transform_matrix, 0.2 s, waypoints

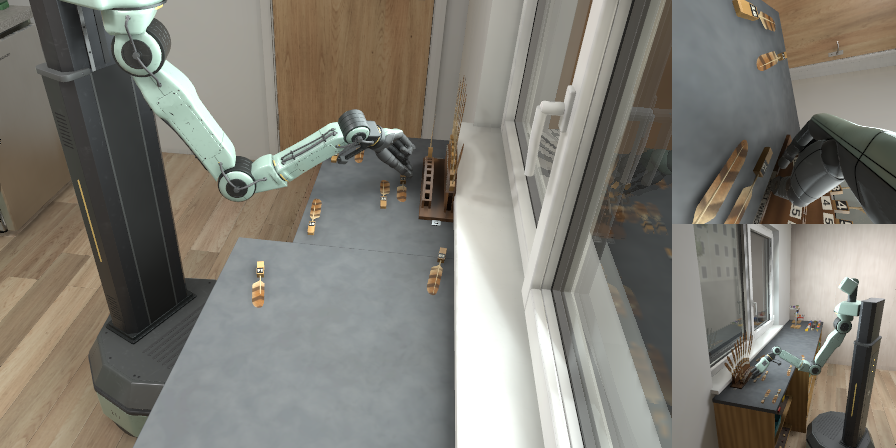R 550 482 801, 62 28 -73, -41 91 1, 6, tips 19 38 149, 21 74 151, 8 52 90, -13 49 80. Base. Camera 1212 -868 1643, -46 68 -57, 83 56 1
matrix: -0.669 -0.409 0.620 0.550 -0.294 0.913 0.284 0.482 -0.682 0.008 -0.731 0.801; gripper: 0.006; thumb: 0.019 0.038 0.149; index: 0.021 0.074 0.151; middle: 0.008 0.052 0.090; ring: -0.013 0.049 0.080
base: 0.000 0.000 0.000

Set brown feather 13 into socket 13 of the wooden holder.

matrix: -0.767 -0.274 0.581 0.545 -0.169 0.959 0.229 0.478 -0.619 0.077 -0.781 0.805; gripper: 0.015; thumb: 0.019 0.032 0.149; index: 0.020 0.080 0.151; middle: 0.008 0.052 0.089; ring: -0.013 0.048 0.079
